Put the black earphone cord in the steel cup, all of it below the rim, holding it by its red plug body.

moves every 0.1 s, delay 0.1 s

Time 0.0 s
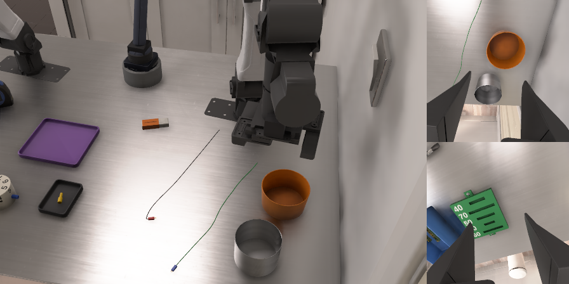C543 R357646422501600500596499471075 L533636389499600500595501470075

hold
L497501500500498500500
L492503499500494500492
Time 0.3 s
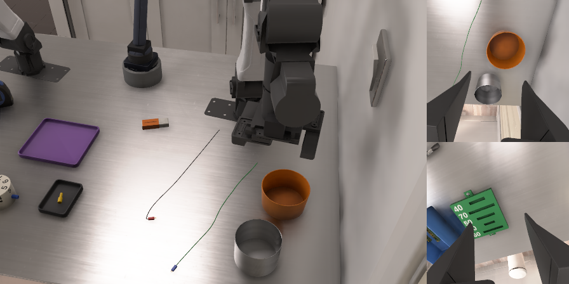C543 R357646422501600500596499471075 L533636389499600500596501471075

L483507497500487500500
L474510494500479500492
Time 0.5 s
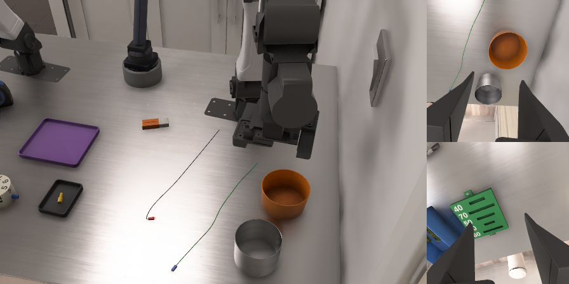C543 R357646422501600500596499471075 L530637389499600500597501477067

L464513491500472500500
L456516490500466500492
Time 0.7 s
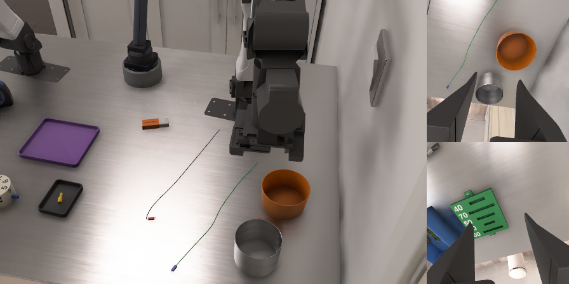C543 R357646422501600500596499471075 L526638388499600500599501489059

L452518490500463500500
L451519490500462500492
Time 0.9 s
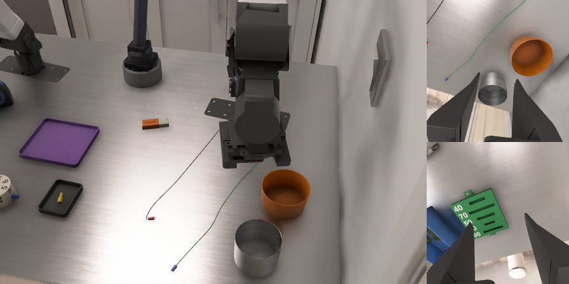C543 R357646422501600500596499471075 L515642386499600500598501518051

L450519490500461499500
L451518491500462499494
